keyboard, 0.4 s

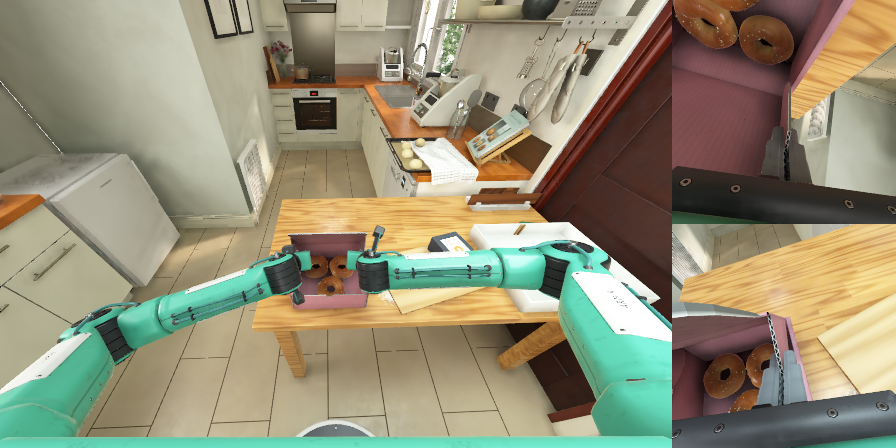R 86 552 468, 1 61 79, 100 6 -5, 2. L -131 552 463, -6 61 79, -99 6 -12, 2. Base. Head 0 42. Camera 749, 0 67 74, 100 0 0

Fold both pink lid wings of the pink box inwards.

R> f29 s18 i11 q1 x2 L> d1 f29 s19 i11 e1 j1 x2
